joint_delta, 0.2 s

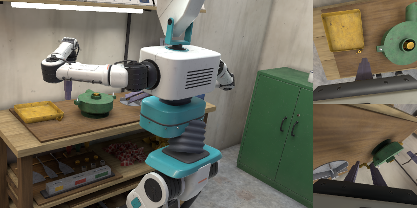R joints 21 65 -48 127 -151 29 -104, 487 -152 84, 69 53 -50, -16 78 61, 43. L joints 83 39 -77 86 -96 99 41, 523 221 139, 0 0 -100, -9 -100 0, 0. Torso joints 313. Base. Camera -802 1047 708, 63 -70 -34, -71 -70 12

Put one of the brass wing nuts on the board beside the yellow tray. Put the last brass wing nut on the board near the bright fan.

R589502415490484505306495 B500500500
